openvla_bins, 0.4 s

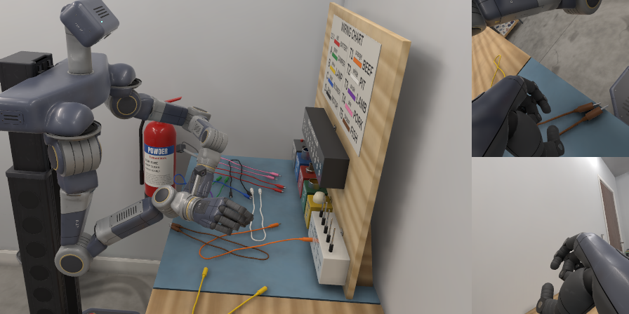R 39 152 1006, 91 42 -2, 14 -33 -94, 11, tips 17 28 106, 18 66 108, 6 43 75, -10 40 66, -22 39 59. L -137 175 1340, -7 91 42, 37 -37 85, 10, tips 18 -29 106, 18 -64 108, 6 -43 74, -10 -40 66, -21 -39 60. Base. Camera 786, 7 -91 -41

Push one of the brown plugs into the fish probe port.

128 128 128 128 128 128 29 128 128 128 128 128 128 128 128 128 128 128 128 128 128 128 120 139 138 130 95 113 11 128 126 128 128 130 128 128 128 128 128 128 127 128 128 128 128 128 128
